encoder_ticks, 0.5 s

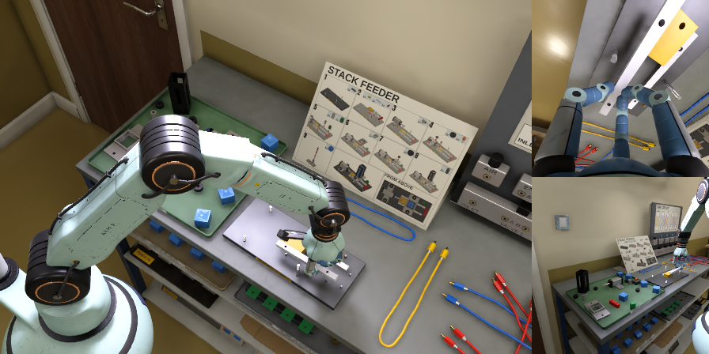R joints 45 35 94 5 48 -46, 376 -382 973, 0 0 -100, 100 -4 0, 8, tips 0 -18 147, 6 7 144, -5 7 144. Torso joints 310. Base. Camera -181 -621 2104, 49 35 -80, 57 -82 -1
2561,2442,3115,2105,2593,1523,8,0,-18,147,6,7,144,-5,7,144,310,0,0,2048

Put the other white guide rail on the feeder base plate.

2563,2415,3103,2102,2633,1525,34,0,-27,146,19,12,146,-21,13,146,310,0,0,2048
